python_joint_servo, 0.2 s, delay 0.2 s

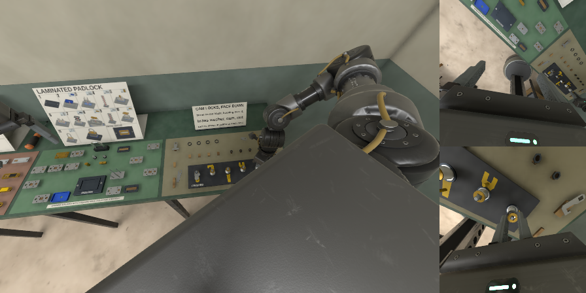R joints 70 66 -121 127 -51 -34 -55, 269 -391 61, 0 0 -100, 27 -96 -1, 20. L joints 124 25 -121 96 -72 29 158, 549 228 407, 0 0 -100, 0 -100 0, 110. Torso joints 916. Head -36 58. Camera 106 -41 745, 43 -31 -85, -58 -81 0
right.servo_j([1.222, 1.150, -2.112, 2.210, -0.891, -0.589, -0.963])
right.gripper.move(0.020)
left.servo_j([2.161, 0.431, -2.108, 1.677, -1.249, 0.500, 2.752])
left.gripper.move(0.110)
torso.move(0.916)
head.move(-0.624, 1.007)

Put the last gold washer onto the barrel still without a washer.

right.servo_j([1.206, 1.146, -2.112, 2.194, -0.873, -0.592, -0.980])
right.gripper.move(0.012)
head.move(-0.622, 1.007)
